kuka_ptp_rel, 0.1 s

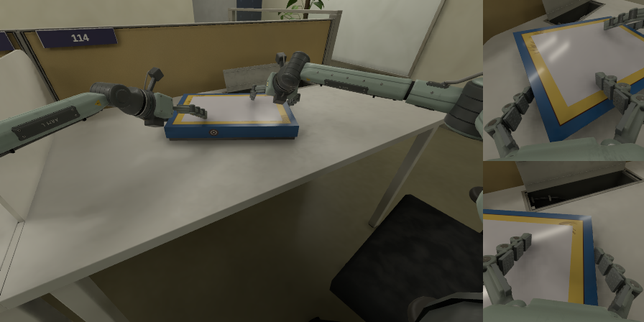R joints 84 67 -84 91 -134 57 71, 732 -481 48, 74 -29 -60, -48 -86 -19, 116. L joints 84 9 -84 65 -94 34 13, 749 -187 43, 46 -71 -54, -72 -65 25, 116. Torso joints 194. Camera 145 -42 319, 71 -39 -59, -48 -88 0

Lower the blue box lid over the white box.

R: PTP_REL {A1 -0.27, A2 0.00, A3 -0.05, A4 -0.02, A5 -0.23, A6 -0.23, A7 0.22}
L: PTP_REL {A1 -0.21, A2 0.07, A3 -0.09, A4 0.07, A5 -0.11, A6 -0.20, A7 -0.02}
L: GRIP(115.5)
